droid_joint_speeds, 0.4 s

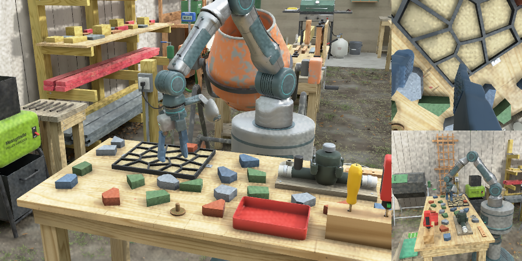R joints 42 32 105 3 52 -71, 409 -327 73, -8 13 -99, -44 89 15, 65. Torso joints 132. Base. Camera 1760 -147 625, -94 -9 -33, -10 100 -1

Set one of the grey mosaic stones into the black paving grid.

[-0.16, 0.32, -0.54, -0.03, 0.23, -0.15, 0.28, 0.000, 0.000, 0.000, 0.000]
